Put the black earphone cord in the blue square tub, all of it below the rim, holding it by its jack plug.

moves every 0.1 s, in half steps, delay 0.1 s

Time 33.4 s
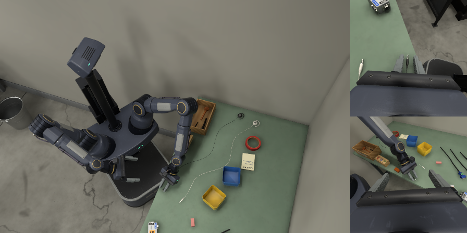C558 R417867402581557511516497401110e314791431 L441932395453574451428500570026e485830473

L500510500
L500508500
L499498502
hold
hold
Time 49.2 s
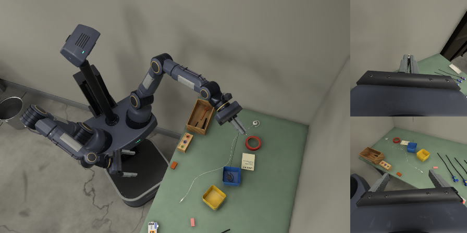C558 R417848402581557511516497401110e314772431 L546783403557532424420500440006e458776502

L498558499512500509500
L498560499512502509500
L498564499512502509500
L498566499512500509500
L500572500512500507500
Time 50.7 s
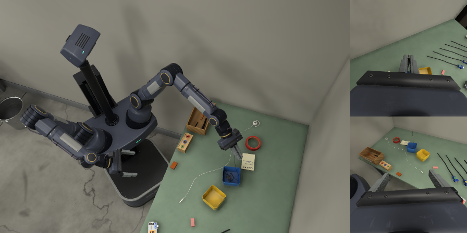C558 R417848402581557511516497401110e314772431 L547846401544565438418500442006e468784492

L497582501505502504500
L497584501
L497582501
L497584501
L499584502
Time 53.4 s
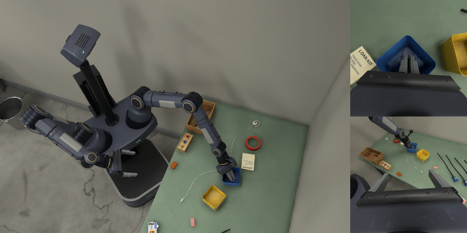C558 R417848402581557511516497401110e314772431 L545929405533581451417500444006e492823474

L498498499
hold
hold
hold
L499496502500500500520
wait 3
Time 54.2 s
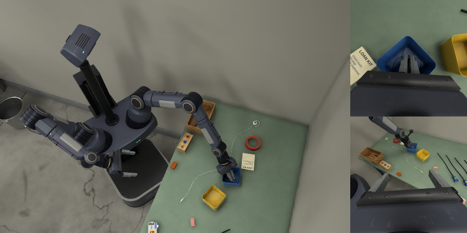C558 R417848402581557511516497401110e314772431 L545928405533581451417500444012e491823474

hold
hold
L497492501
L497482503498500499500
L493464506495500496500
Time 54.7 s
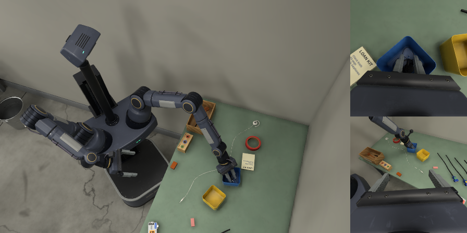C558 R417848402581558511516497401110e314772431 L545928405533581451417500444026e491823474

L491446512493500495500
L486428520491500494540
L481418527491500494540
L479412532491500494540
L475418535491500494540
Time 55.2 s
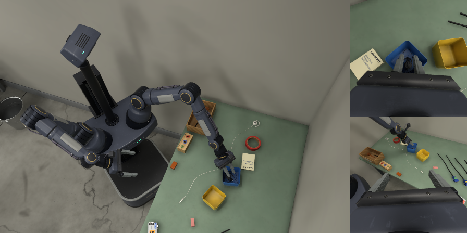C558 R417848402581557511516497401110e314772431 L542913409536576446417500444026e489810483

L475428535493500495540
L477440530495500496540
L482454523494500498540
L487468516496500499540
L493482512498500499540
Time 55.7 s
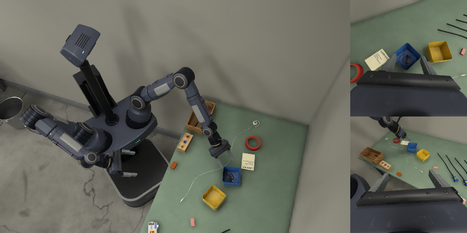C558 R417848402581557511516497401110e314772431 L536895417540571442417500444066e483797496

L496492505500502500540
L499496502500500500533
L497498501500500500500
L497498501
hold
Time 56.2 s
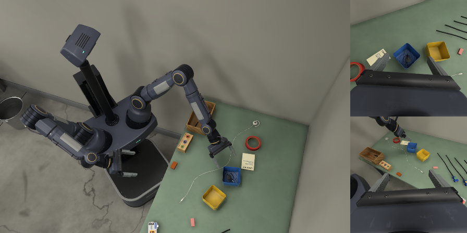C558 R417848402581558511516497401110e314772431 L536893418540571441417500444106e482795499

hold
hold
hold
hold
hold
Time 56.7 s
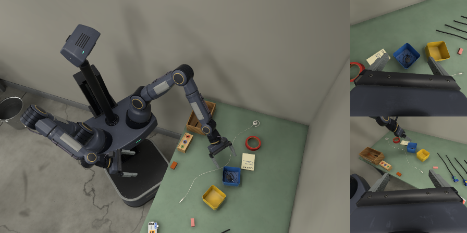C558 R417848402581557511516497401110e314772431 L536893418539571441417500444109e482796499

hold
hold
hold
hold
hold
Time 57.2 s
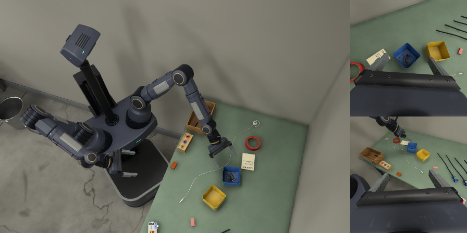C558 R417848402581557511516497401110e314772431 L536893418539571441417500444109e482796499

done
